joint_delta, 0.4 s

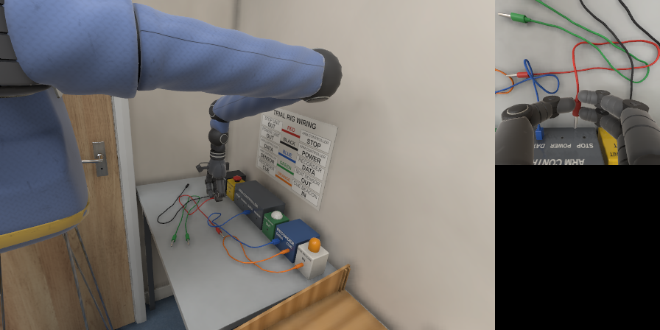R joints 89 9 -112 101 -69 -5 106, 643 103 75, -1 -1 -100, 25 97 -1, 4, tips 0 -15 159, 15 10 160, -15 13 161. Torso joints 832. Base. Camera 103 -672 612, 62 69 -37, 76 -64 9

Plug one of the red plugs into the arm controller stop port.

R477488491418519504368496t500515490i500488492m500486492 T495 B500500500
